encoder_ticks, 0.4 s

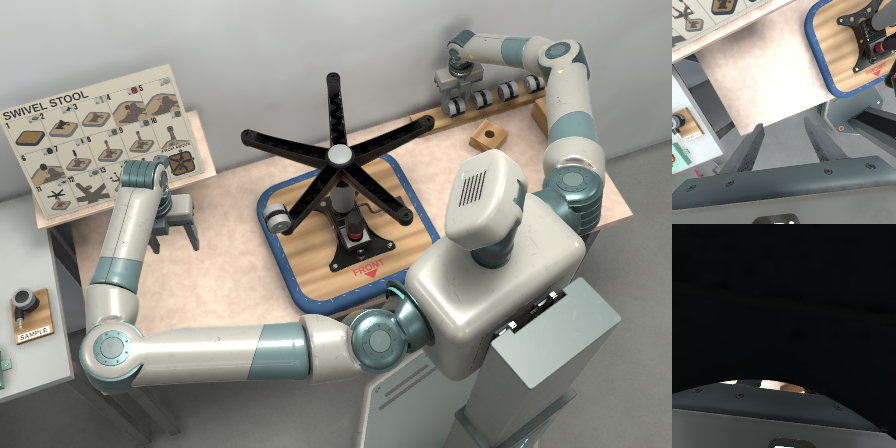R joints 75 48 -107 59 -85 59 -152, 671 -512 56, 2 -1 -100, -28 -96 0, 48. L joints 116 64 -110 108 102 -90 11, 545 412 408, 0 0 -100, -52 -86 0, 74. Torso joints 757. Base. Camera -286 512 1784, 42 -26 -87, -58 -82 -4
2897,2590,830,2718,1082,2722,320,48,3373,2779,798,3274,3206,1020,2168,74,757,0,0,2048

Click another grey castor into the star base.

2937,2619,829,2776,1069,2754,348,38,3373,2779,798,3274,3206,1020,2168,74,758,0,0,2048
